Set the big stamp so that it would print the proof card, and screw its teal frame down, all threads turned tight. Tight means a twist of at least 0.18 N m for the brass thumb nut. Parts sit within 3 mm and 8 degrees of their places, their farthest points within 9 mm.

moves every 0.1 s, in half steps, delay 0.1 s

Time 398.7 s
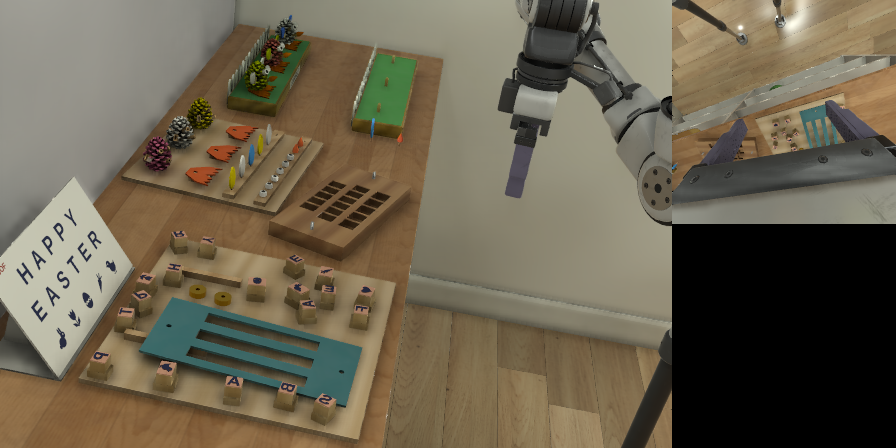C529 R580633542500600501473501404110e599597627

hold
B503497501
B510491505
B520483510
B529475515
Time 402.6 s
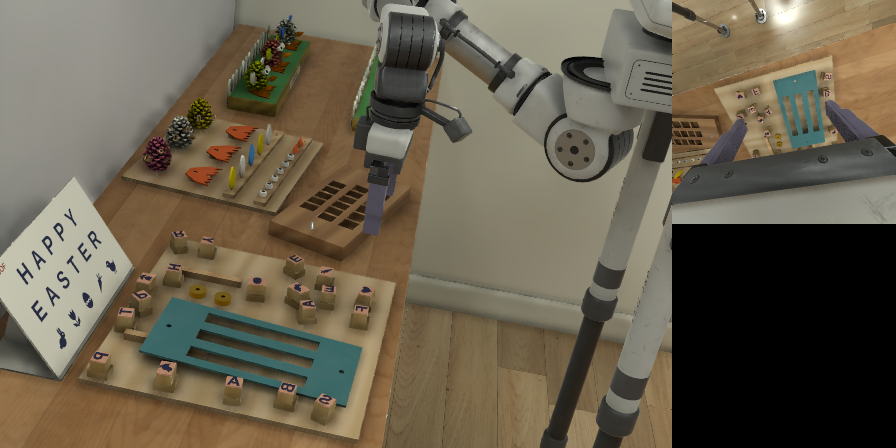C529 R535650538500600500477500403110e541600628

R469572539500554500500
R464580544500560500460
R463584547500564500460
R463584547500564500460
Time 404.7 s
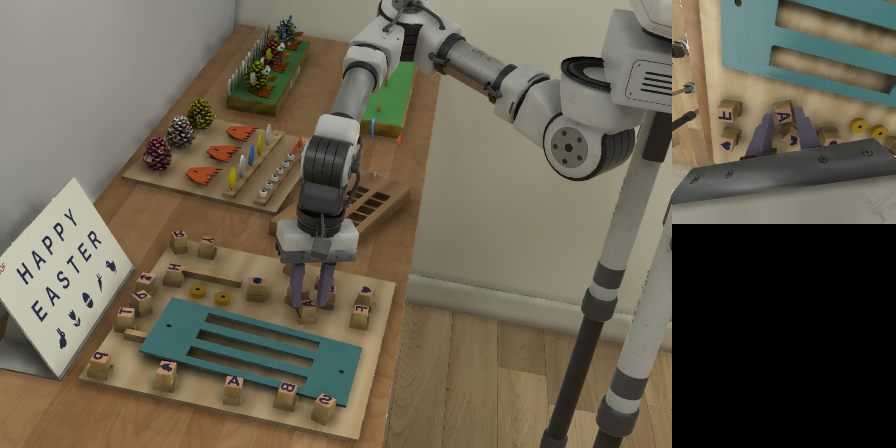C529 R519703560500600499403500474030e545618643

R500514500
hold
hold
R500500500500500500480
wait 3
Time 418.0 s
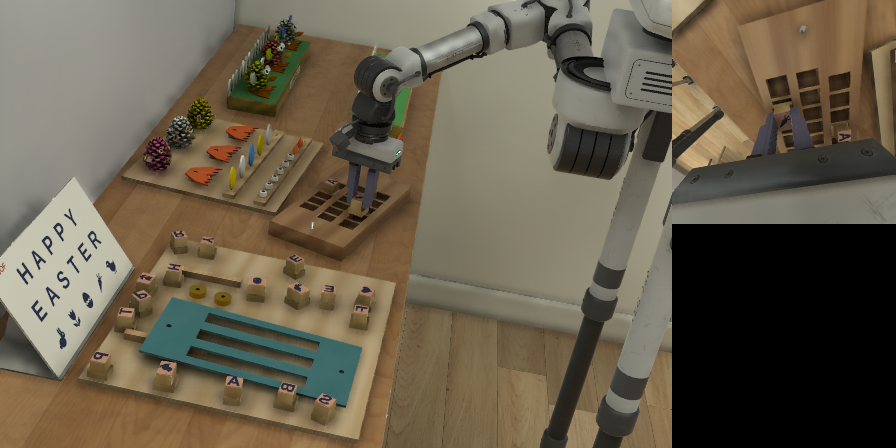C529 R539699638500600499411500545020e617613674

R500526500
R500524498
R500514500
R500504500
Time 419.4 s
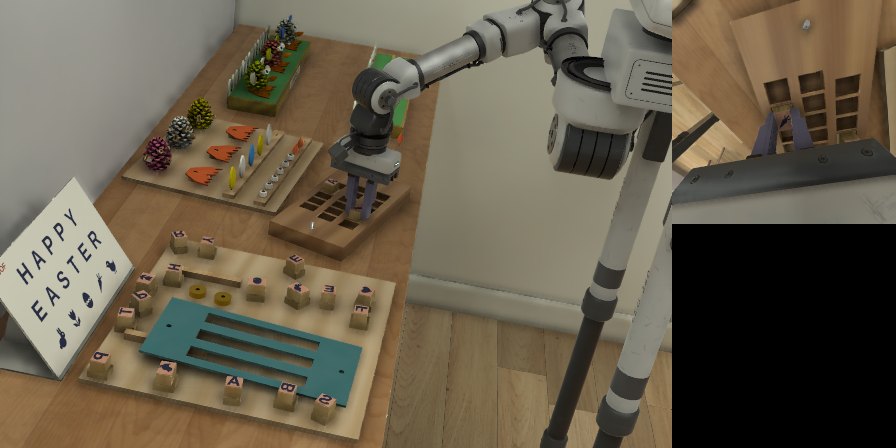C529 R539704637500600499411501545021e616615674

hold
hold
R500492500
R500478500
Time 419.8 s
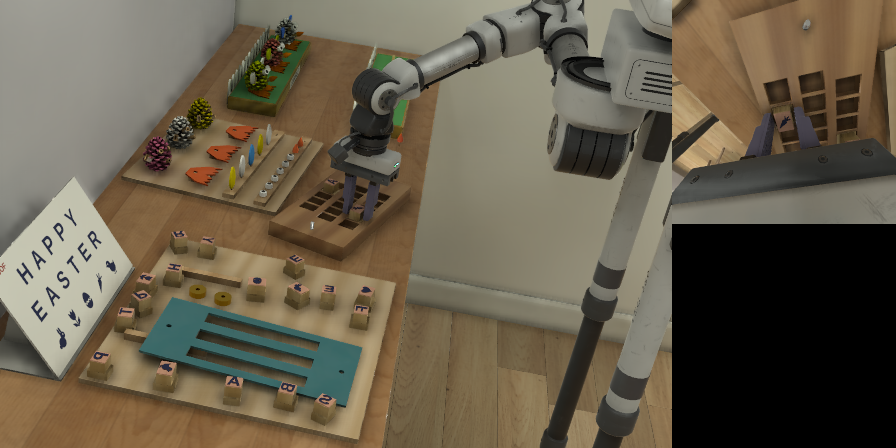C529 R539704637500600499411501545030e616616674

R496460493500506500500
R490446480500514500500
R477452458500526500500
R463474432500542500500
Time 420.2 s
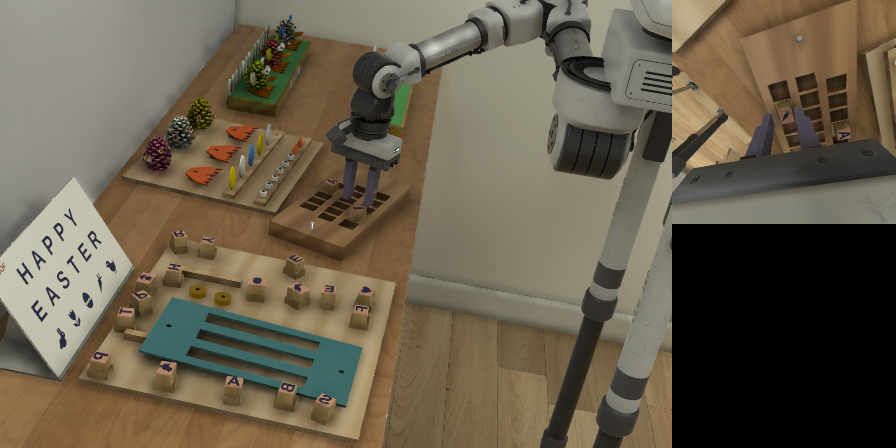C529 R537695634500600500415500552030e616611673

R453492416500552500500
R450500408500556500500
R449502406500560500500
R449500405500562500500
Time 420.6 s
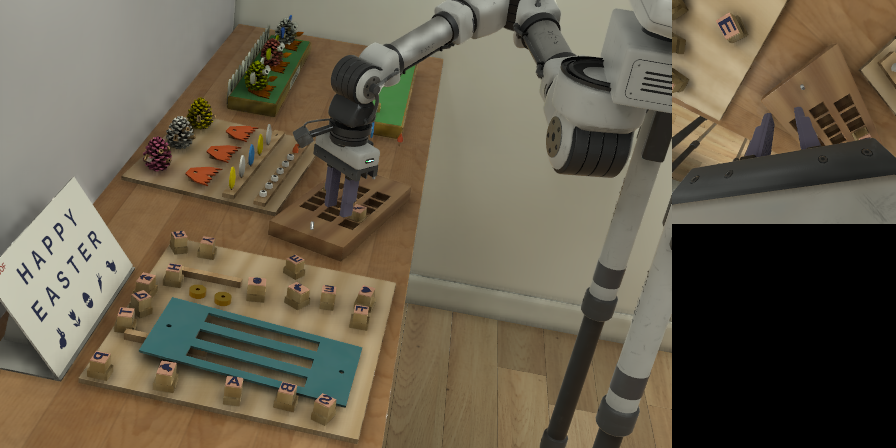C529 R528693616501600500441500581030e597608671

R447500403498562500500
R446500401498562500500
R446500399500564500500
R443500396500568502500
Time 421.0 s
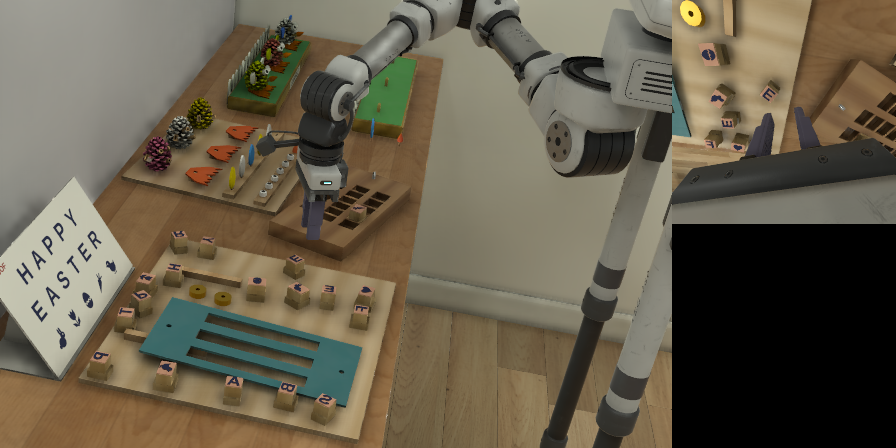C529 R516693595501600500484500599030e574606662

R442500392500568502500
R442500392500568500500
R443500394500568500500
R445502393498568500500
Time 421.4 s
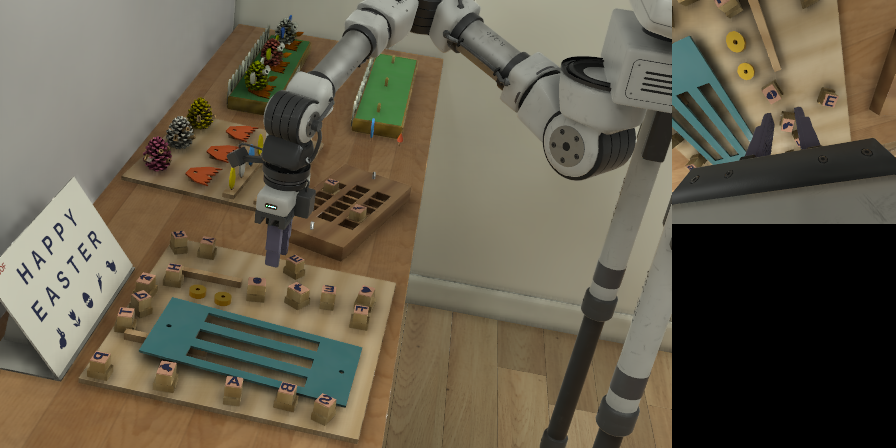C529 R503693571501600500534499594030e552606646

R443502394498568502500
R443500394500568502500
R443500394500568500500
R443500394500568500500
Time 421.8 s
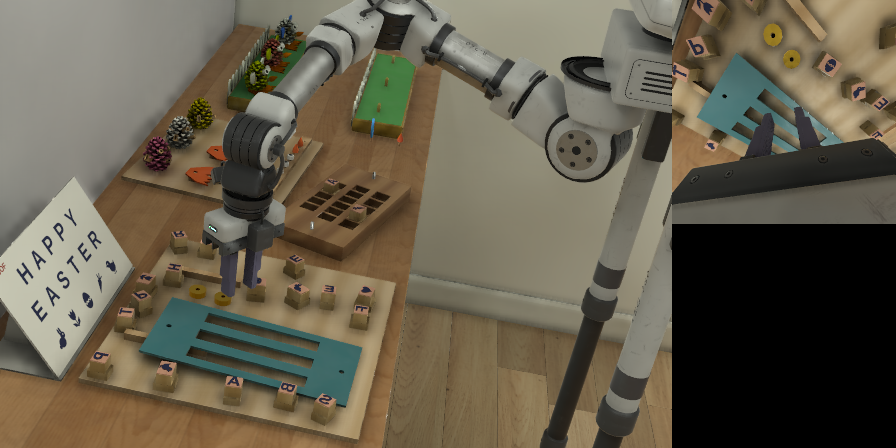C529 R491693548500600500576499565030e537607625

R443500396500568502500
R445500393500568502500
R449502403500562502500
R455504415500554500500
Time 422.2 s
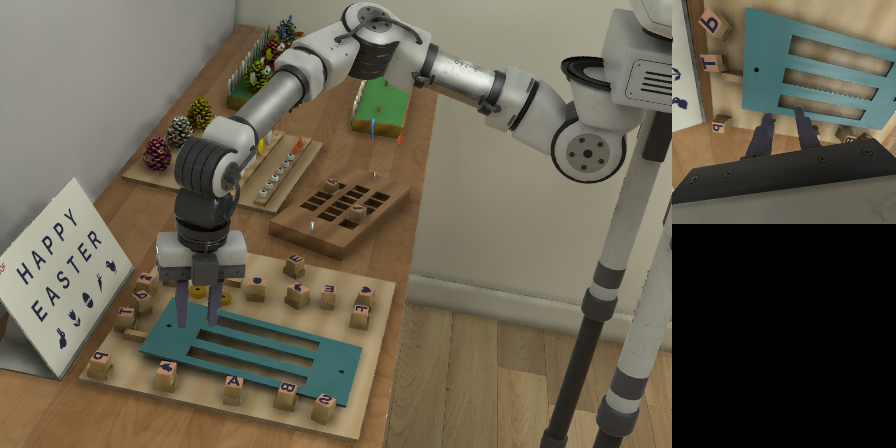C529 R478693525500600501598499519030e527611600

R467512442498540500500
R481522469498520502500
R492522491500506502500
hold
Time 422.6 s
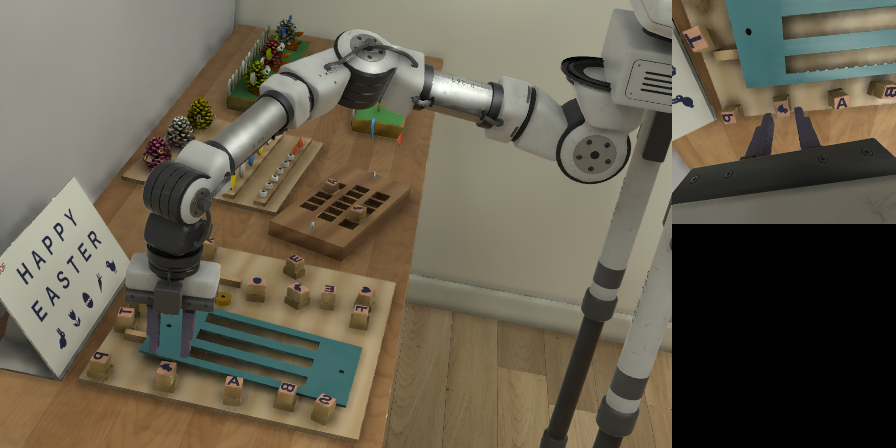C529 R472696514500600500600500495030e525617584

R500502500
hold
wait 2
R500506500500504500500
R498514500500508500500
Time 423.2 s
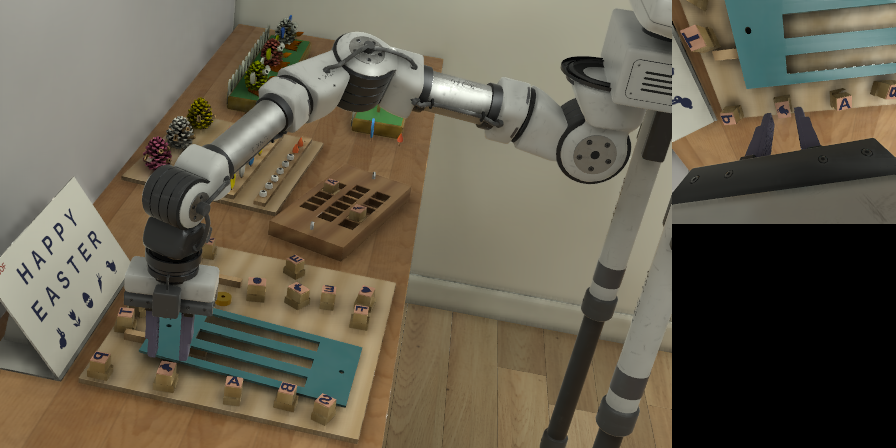C529 R472697514500600500600500495030e525618584

R498526500498508502500
R500534500
R500530500500502500500
R500520500
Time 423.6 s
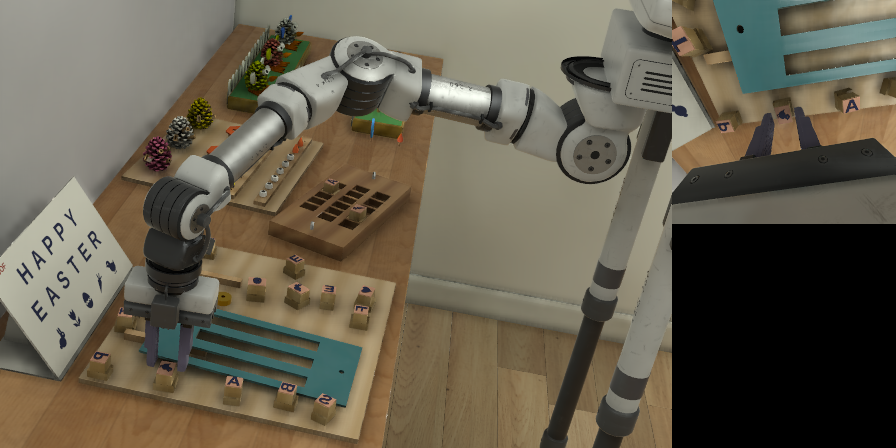C529 R472702514499600500600501490030e525620584

R500510500
hold
hold
R500498500500500500480
hold
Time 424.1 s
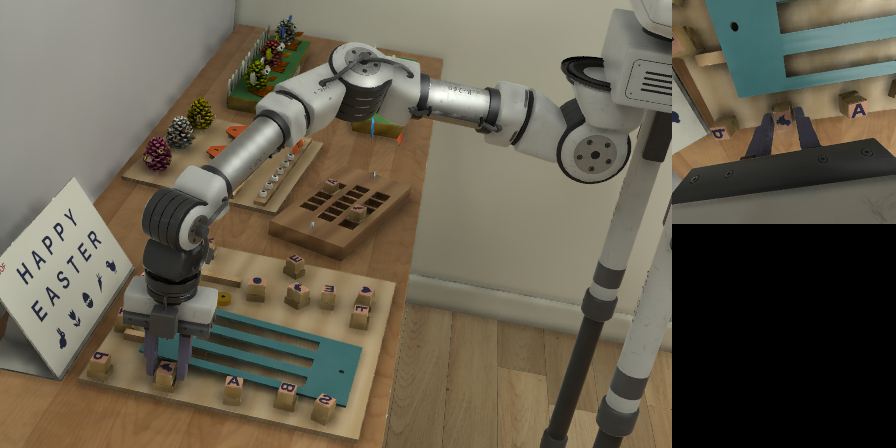C529 R472705514499600500599501490030e524621583

R500500500
hold
hold
hold
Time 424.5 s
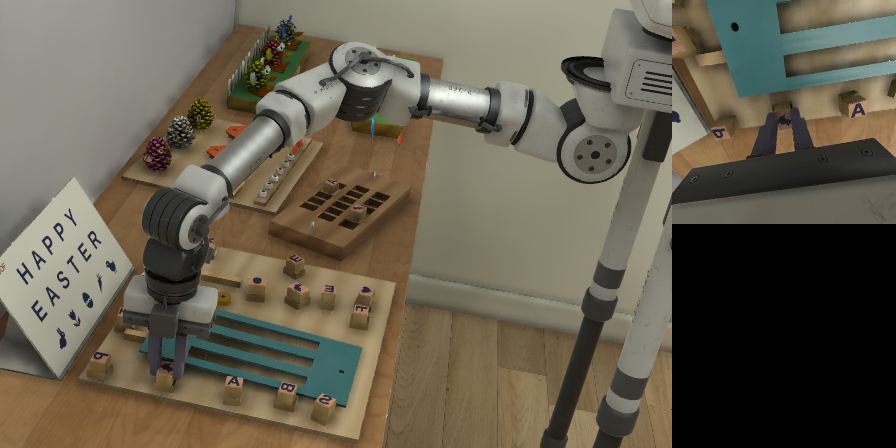C529 R472705514499600500599501490020e524621583

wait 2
R500488500
R500472502
R506446511500492500500
R514432526500482500500
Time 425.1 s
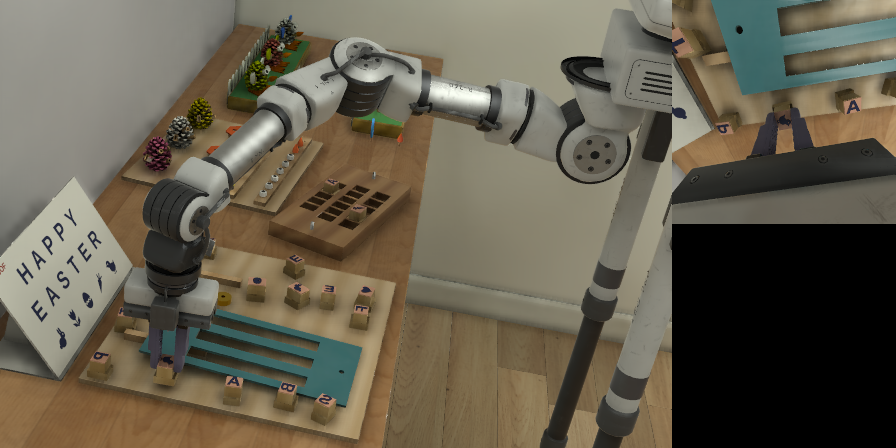C529 R472701514499600500600501490020e525620584

R528444553500464500500
R541468577500448500500
R548486590500440500500
R551494594502436498500e526486603
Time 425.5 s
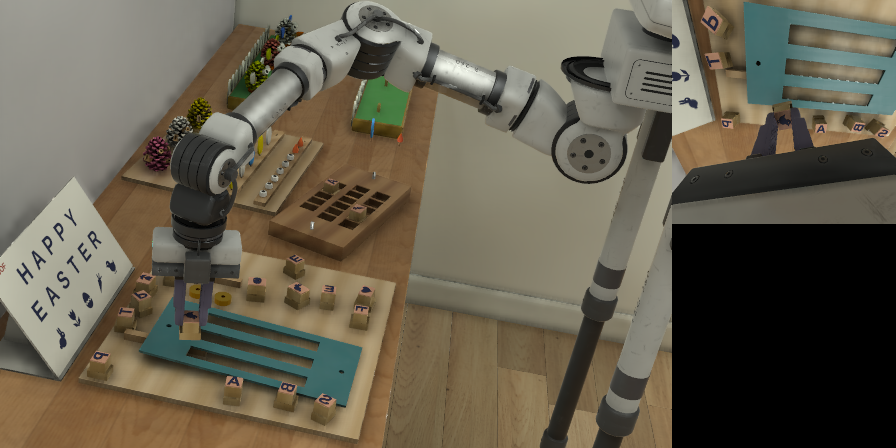C529 R479690527499600500598501521020e527610598

R553498595502434498500
R551502595502434498500
R551500595502436500500
R551500594500436500500
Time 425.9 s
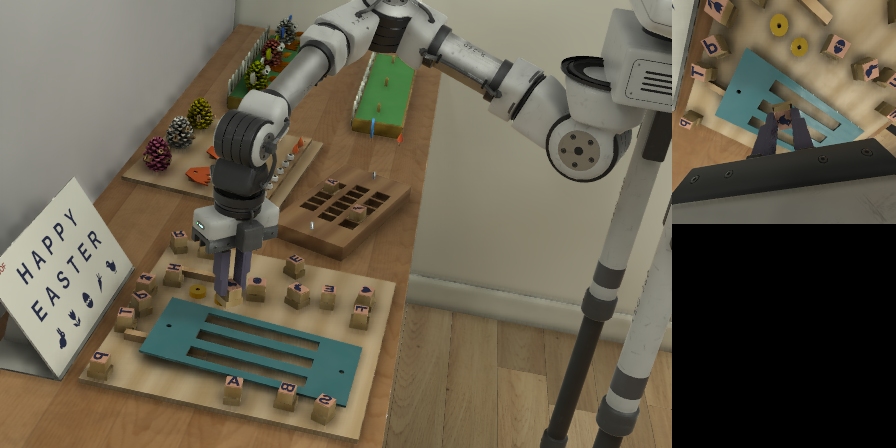C529 R490690548500600500576500565020e534607620

R551500595500436498500
R551500595502436498500
R551500595502436500500
R551500594500436500500
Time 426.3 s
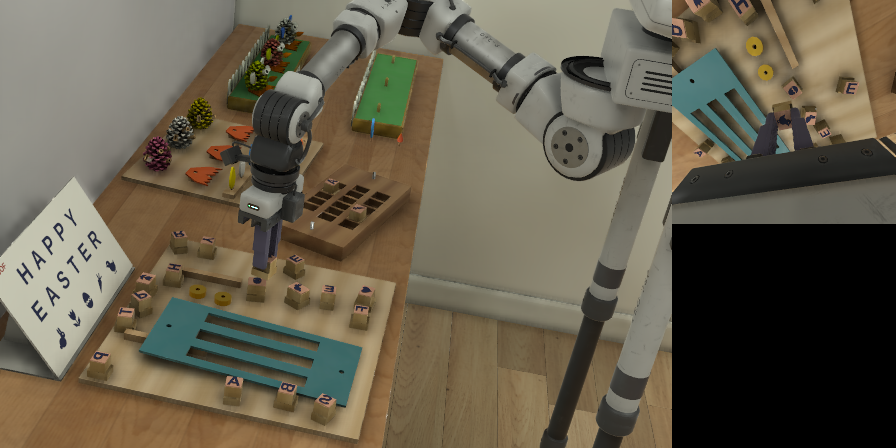C529 R502690569500600500537500593020e547605639

R551498594500434498500
R551500594502434498500
R551500594502436500500
R551500594500436500500
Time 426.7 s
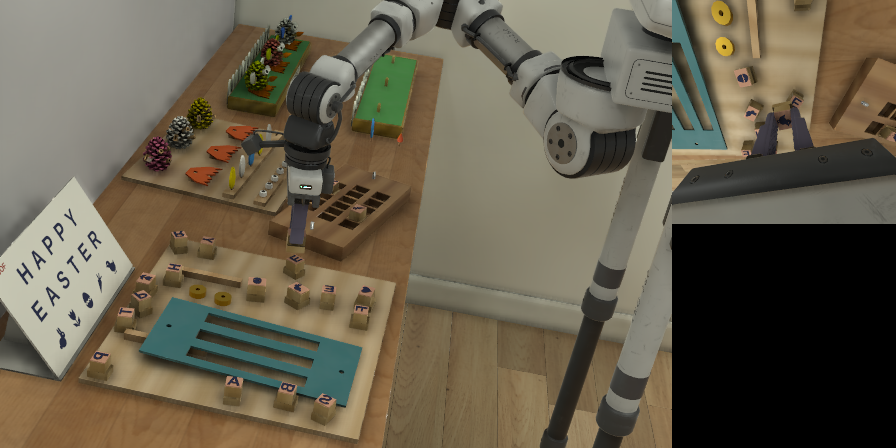C529 R513690589500600500488500599020e564606656

R550498592500436500500
R550498590502438498500
R547500588502440498500
R547500586500440500500
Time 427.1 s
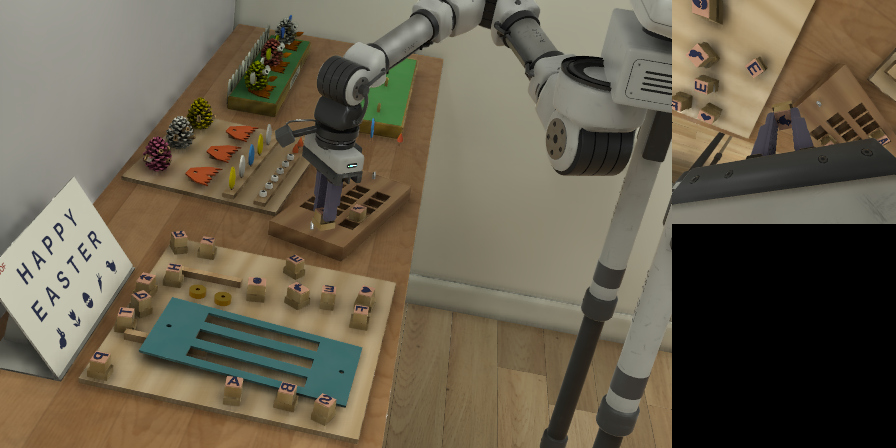C529 R524690609500600500444500583020e585607667

R545500585500442500500
R543504577500446500500
R533522558502458498500
R521540541502472498500
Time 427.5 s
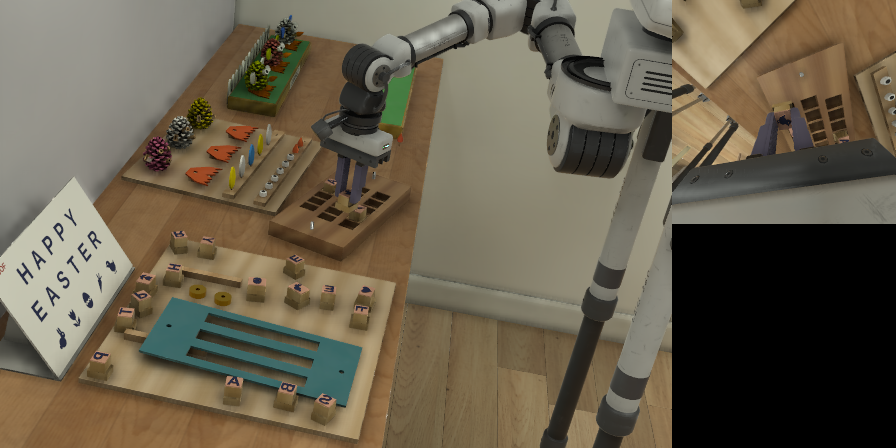C529 R533690626500600499416500554020e606609673

R508542521500486500500
R504532507e505522505
R502518500e498516502
hold
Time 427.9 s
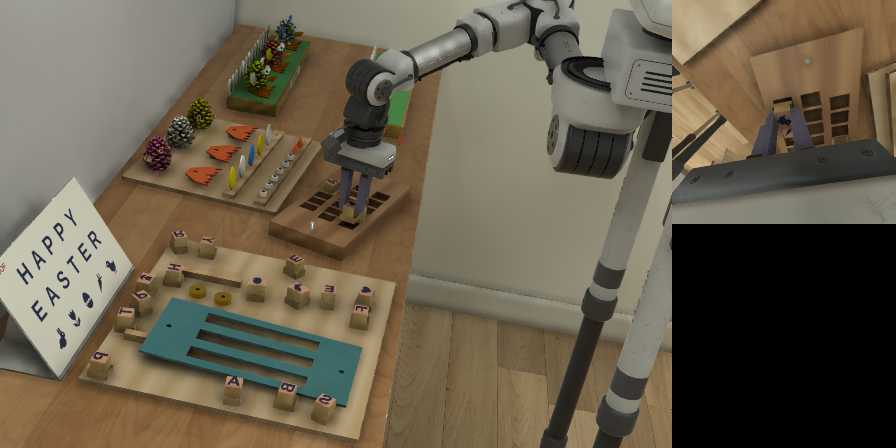C529 R535698630500600499411501546020e610614674

hold
hold
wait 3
R498510500
R498520500
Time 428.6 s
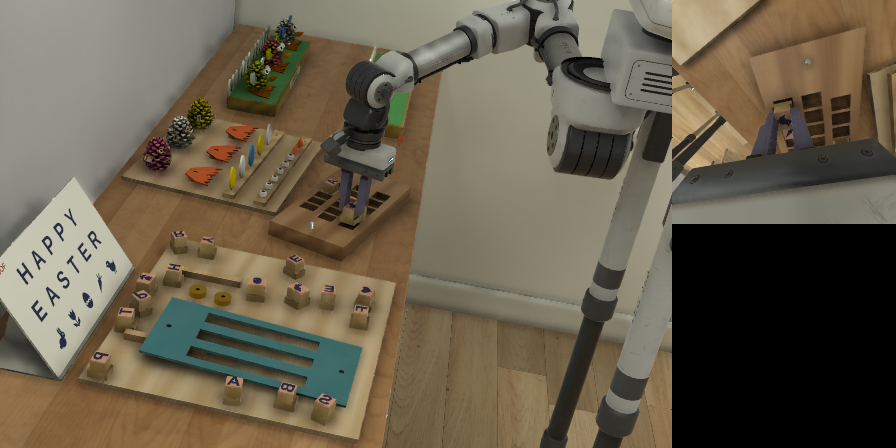C529 R535699630500600500411500546020e610615674

R498524500
R500522500
R500512500
R500504500
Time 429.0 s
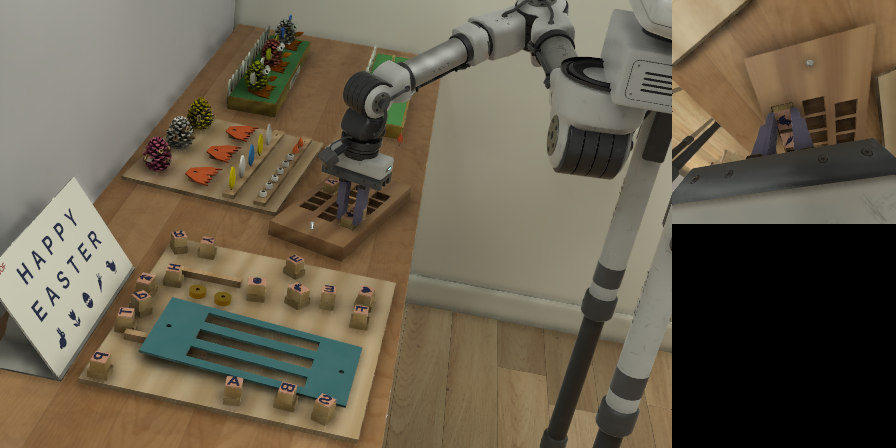C529 R535703630500600499411501546020e609618675

hold
hold
R500500500
hold
hold
hold
R500500500500500500510
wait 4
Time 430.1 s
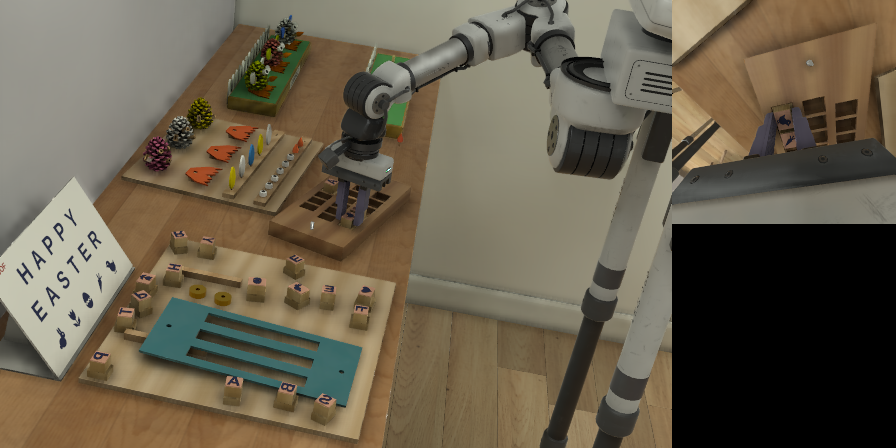C529 R535703630500600499411500546030e609618675

hold
R500496500
R500486500
R499472496500502500500
R497452486500506500500
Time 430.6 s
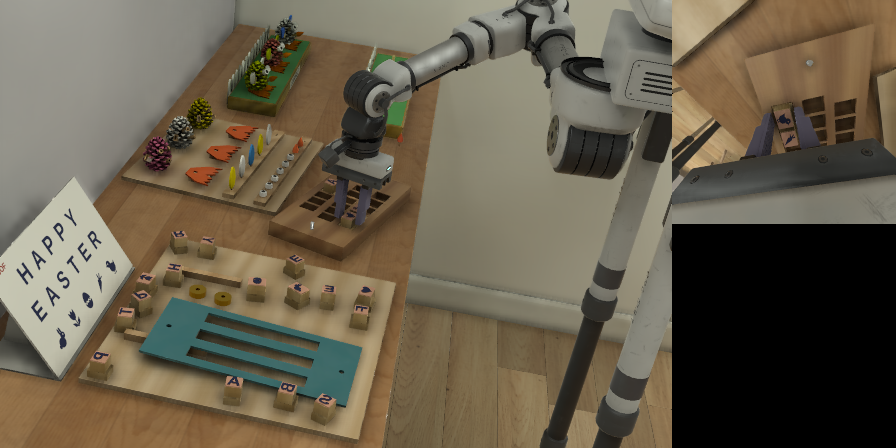C529 R535702630500600500411500546030e609617675

R496448470500516500500
R492466444500532500500
R488488425500544500500
R486498415500548500500
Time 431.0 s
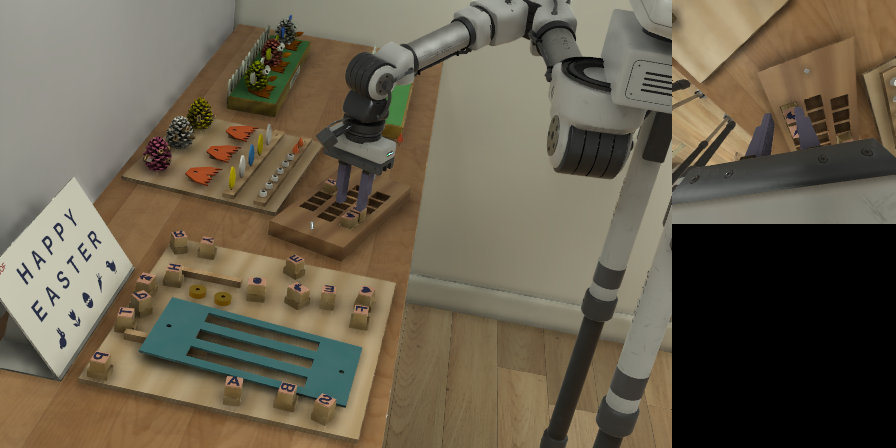C529 R534693623500600500418500557030e606611673

R486500413500548500500
R487502411500550500500
R485502411500550500500
R485502411500550500500
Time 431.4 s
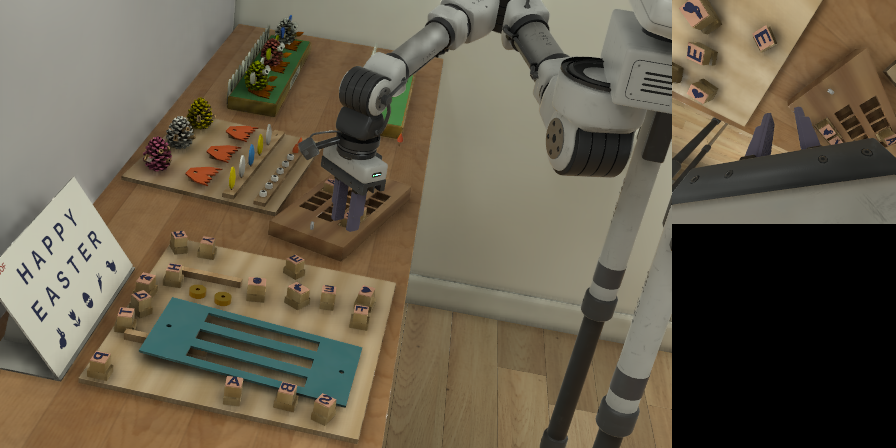C529 R531693604500600500444500583030e589609669

R487502411498552500500
R487502409498552500500
R486502413500550500500
R488506423500546500500
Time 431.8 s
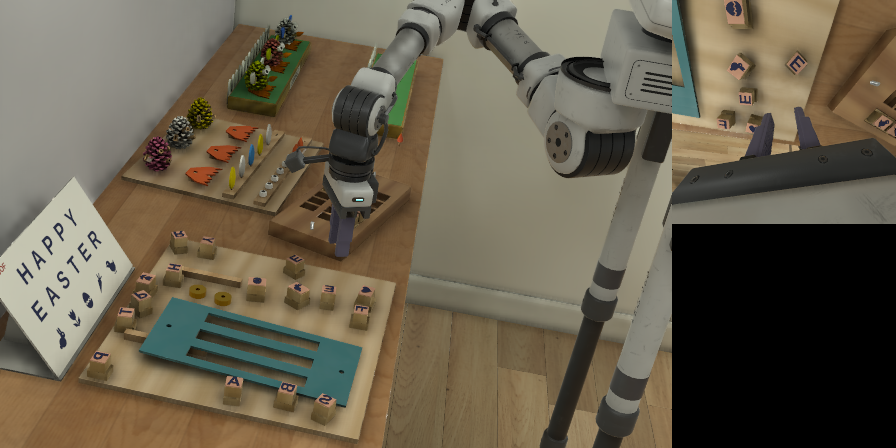C529 R529693585501600500479500598030e570607660

R491512440498536500500
R495518466498520500500
R498520488
hold
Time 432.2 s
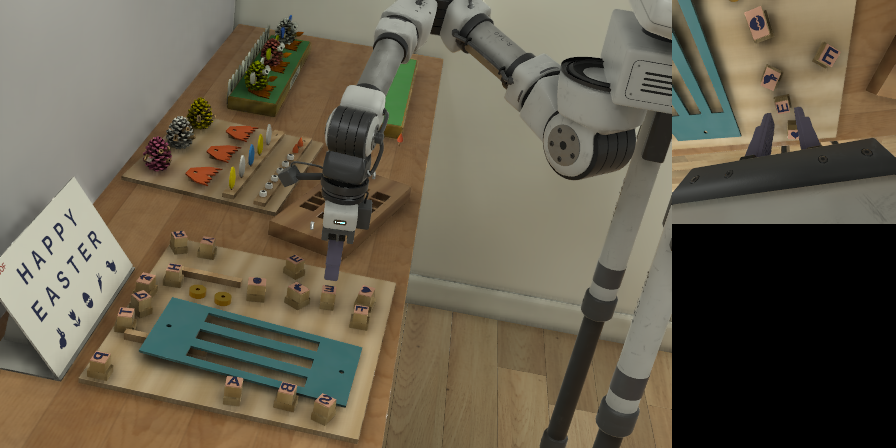C529 R526696572501600500505500600030e558608652

hold
R500500500
hold
hold
R500508502500502500500
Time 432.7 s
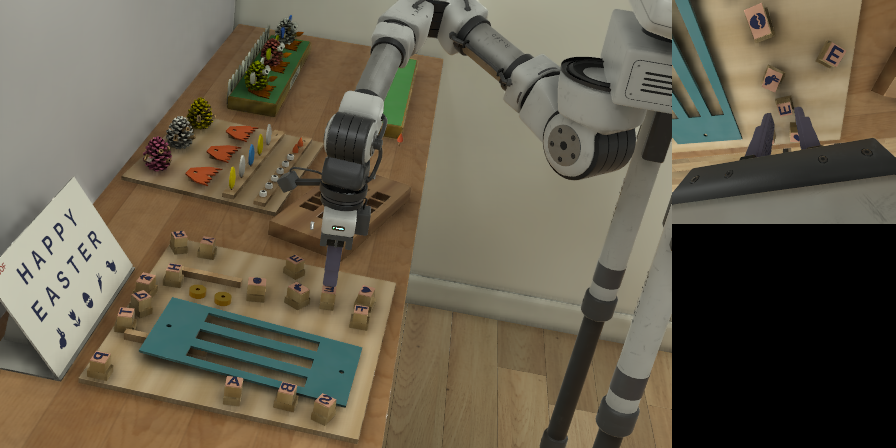C529 R526697572501600500506500600030e557609651

R500516502
R500528500
R500534500
R500530500
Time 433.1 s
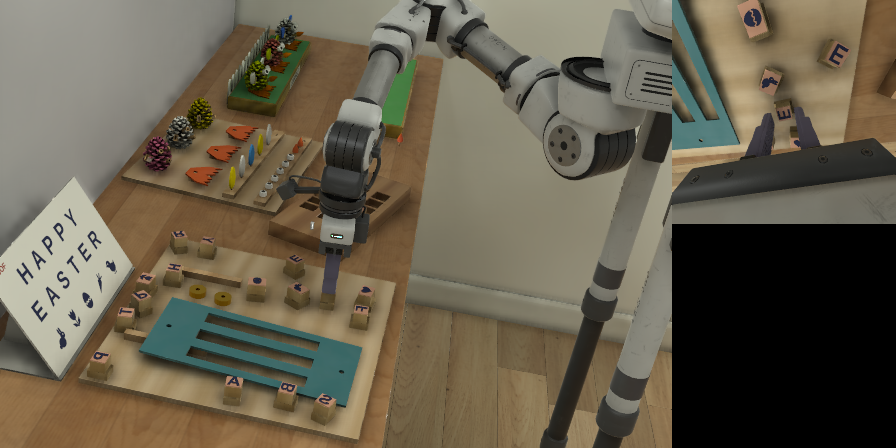C529 R526702572501600500506500600030e556610651

R500520500
R500510500
hold
hold
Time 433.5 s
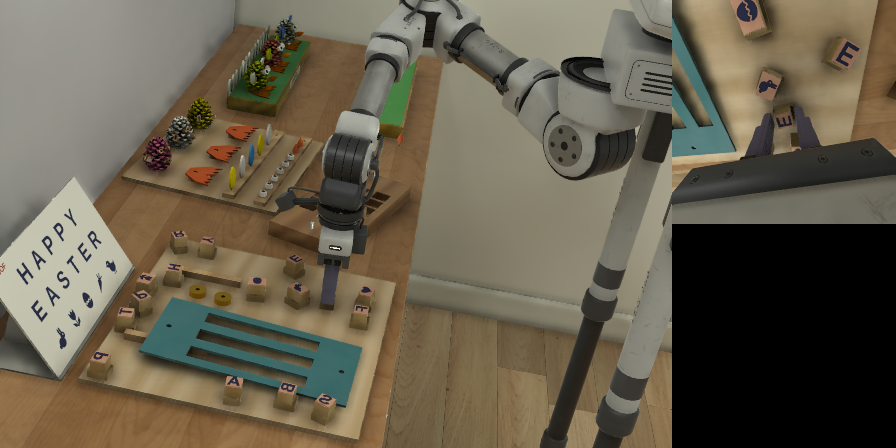C529 R526705572501600500506500600030e555613651

R500500500502502502480
hold
R500500500500500500500
hold
hold
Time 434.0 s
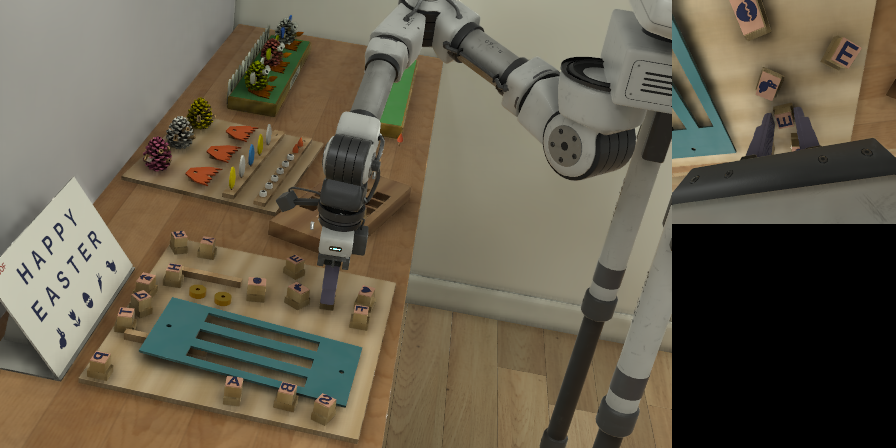C529 R526706572500600500507500600022e554613651

hold
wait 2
R500488500
R500472502
R503448514500496500500
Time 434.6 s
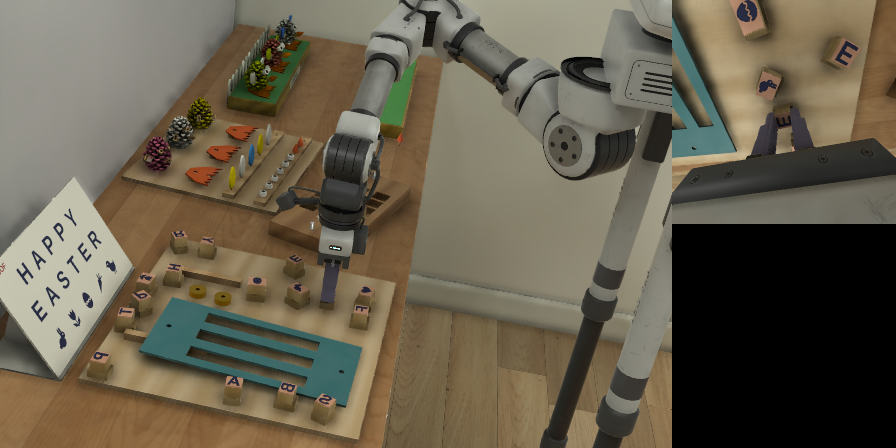C529 R526705572500600500507500600020e555612651

R506434529500488500500
R511444561500478500500
R516466593500468498500e594492560
R517484611500462498500e607506563
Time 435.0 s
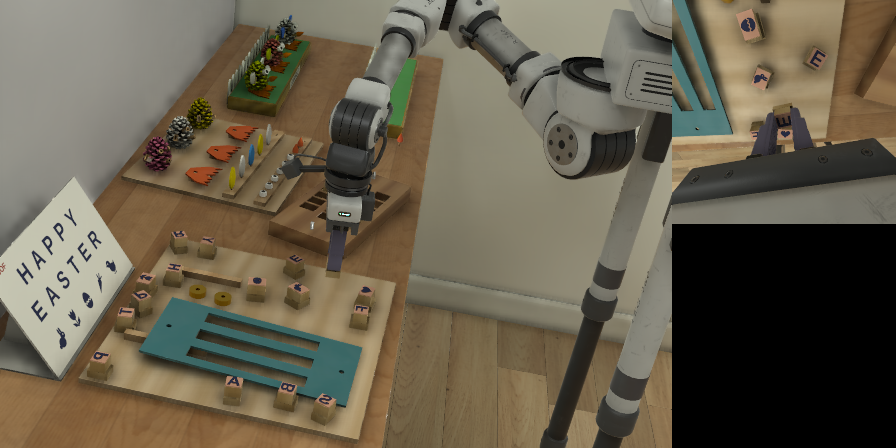C529 R528693579500600500498500600020e565605656

R519494617500460500500
R519498617502458500500
R520498614502458500500
R520498614500458500500
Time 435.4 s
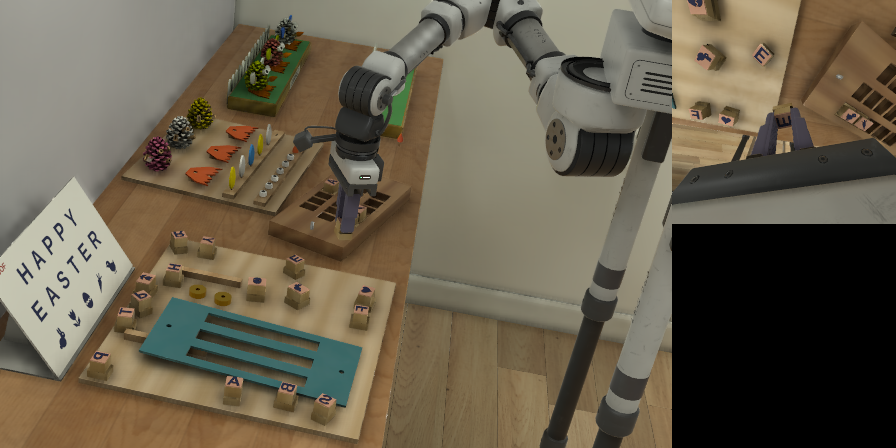C529 R532690604500600500469500595020e589607669

R521498616500458500500
R518498615502458500500
R518498615502458500500
R518500615502458500500
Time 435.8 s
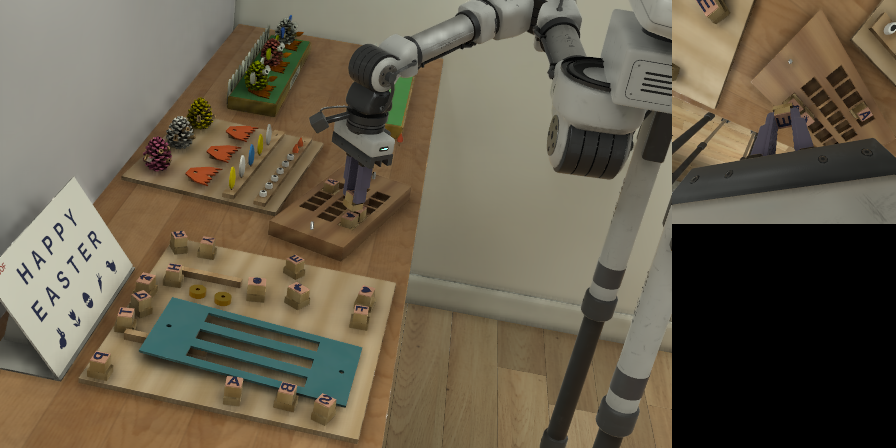C529 R536690629500600500441500581020e612609673

R520498614500458500500
R519498610500460500500
R518502603502462500500
R512522577502472500500
